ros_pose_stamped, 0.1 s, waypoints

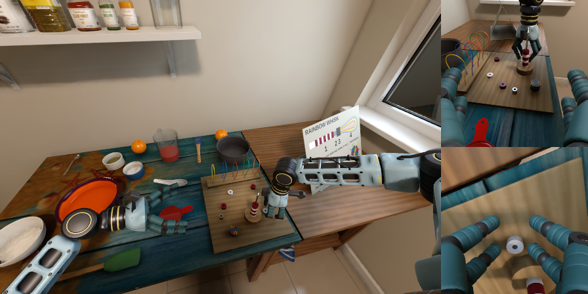R 414 -286 792, 0 0 -100, -94 34 0, 31, tips 19 -23 131, 19 24 131, -19 23 131, -19 -24 131. L 416 48 937, 14 -96 -26, -99 -15 0, 112, tips 19 66 131, 19 -66 131, -19 -66 131, -19 66 131. Base. Camera 135 -19 1388, 74 -17 -65, -22 -97 0
right_pose: {position: {x: 0.4142, y: -0.2859, z: 0.7917}, orientation: {x: -0.577, y: 0.817, z: 0.001, w: 0.000}}
right_gripper: {position: 0.0311}
right_thumb: {thumb_x: 0.0186, thumb_y: -0.0234, thumb_z: 0.1311}
right_index: {index_x: 0.0186, index_y: 0.0239, index_z: 0.1310}
right_middle: {middle_x: -0.0186, middle_y: 0.0233, middle_z: 0.1308}
right_ring: {ring_x: -0.0186, ring_y: -0.0240, ring_z: 0.1307}
left_pose: {position: {x: 0.4158, y: 0.0477, z: 0.9370}, orientation: {x: 0.601, y: -0.519, z: 0.460, w: 0.398}}
left_gripper: {position: 0.1117}
left_thumb: {thumb_x: 0.0186, thumb_y: 0.0661, thumb_z: 0.1311}
left_index: {index_x: 0.0186, index_y: -0.0660, index_z: 0.1311}
left_middle: {middle_x: -0.0186, middle_y: -0.0660, middle_z: 0.1311}
left_ring: {ring_x: -0.0186, ring_y: 0.0661, ring_z: 0.1310}
base: {forward: 0.0000, left: 0.0000, turn_left: 0.000}

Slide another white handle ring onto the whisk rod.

right_pose: {position: {x: 0.4137, y: -0.2857, z: 0.7847}, orientation: {x: -0.577, y: 0.817, z: -0.002, w: 0.001}}
right_gripper: {position: 0.0265}
right_thumb: {thumb_x: 0.0186, thumb_y: -0.0209, thumb_z: 0.1311}
right_index: {index_x: 0.0186, index_y: 0.0220, index_z: 0.1310}
right_middle: {middle_x: -0.0186, middle_y: 0.0213, middle_z: 0.1309}
right_ring: {ring_x: -0.0186, ring_y: -0.0224, ring_z: 0.1308}
left_pose: {position: {x: 0.4156, y: 0.0477, z: 0.9371}, orientation: {x: 0.601, y: -0.519, z: 0.460, w: 0.398}}
left_middle: {middle_x: -0.0186, middle_y: -0.0661, middle_z: 0.1310}
base: {forward: -0.0001, left: 0.0003, turn_left: 0.001}
